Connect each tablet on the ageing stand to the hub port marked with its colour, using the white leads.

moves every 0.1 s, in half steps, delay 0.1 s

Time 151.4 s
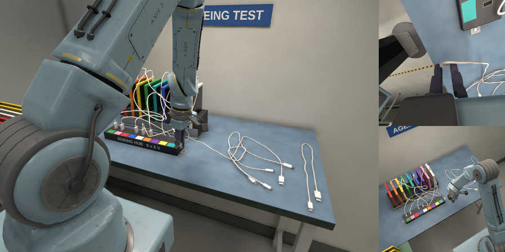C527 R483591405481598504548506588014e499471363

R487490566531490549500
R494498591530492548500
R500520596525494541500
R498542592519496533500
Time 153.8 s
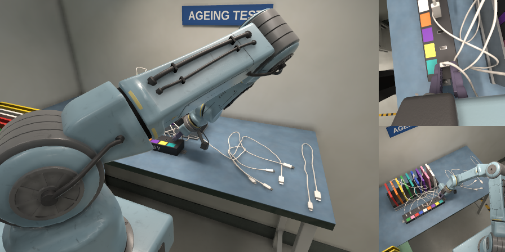C527 R479604432438574527539499592014e530511362

R500524500
hold
hold
hold
R500514500
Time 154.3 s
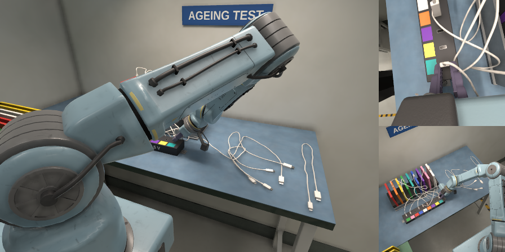C527 R479604432438573527539499592014e530511362

R500506500
R500502500
R500498500497500497510
R500498500499500499508
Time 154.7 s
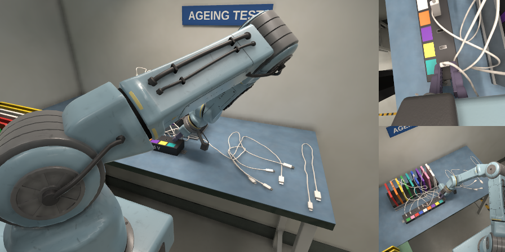C527 R479604432439575526539500592016e529510362

hold
hold
R503496500
R516476491
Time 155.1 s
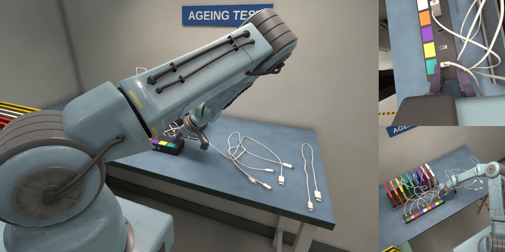C527 R479604432439575526538500592022e529510362

R534450477
R547426451500502500500
R550414429496504499500
R567412428485516492500
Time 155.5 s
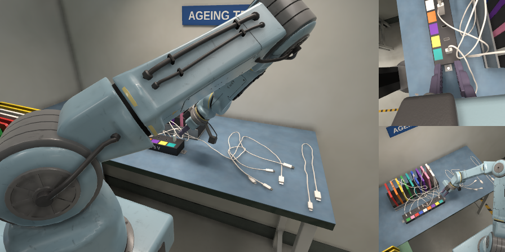C527 R488589422440575526540501592023e531496349

R583418437475528489500e457388443
R594428450468534485500
R598440456464538484500
R589466470464540484500
